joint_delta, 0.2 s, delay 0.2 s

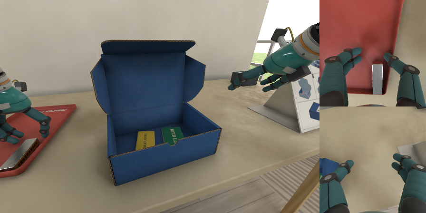R joints 34 78 -28 122 42 -64 149, 519 -355 943, 70 -4 -71, -6 -100 0, 91, tips 0 -54 146, 12 54 146, -12 53 147. L joints 71 58 -68 82 -106 71 -48, 562 287 824, 17 1 -98, 3 -100 -1, 52, tips 0 35 146, 12 -34 146, -12 -34 147. Torso joints 475. Base. Head -11 26. Camera 198 -17 1059, 88 -17 -44, -19 -98 0

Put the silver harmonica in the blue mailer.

R500500500500500500500499t500500499i500500500m500499500 L505487497500495504513501t500501500i500500500m500500500 B500500500
